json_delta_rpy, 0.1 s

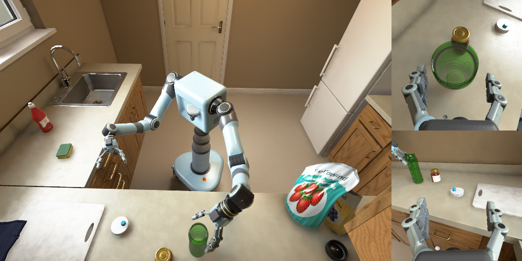R 720 73 133, 44 89 -14, 90 -44 1, 104. L 626 612 150, 66 -20 -72, -29 -96 0, 104. Camera 824 788 973, -49 -51 -71, -73 69 1

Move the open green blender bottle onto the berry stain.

{"left": {"position": {"x": -17.2, "y": 5.0, "z": 4.7}, "rotation": {"roll": 0.2, "pitch": 0.0, "yaw": -0.3}}}
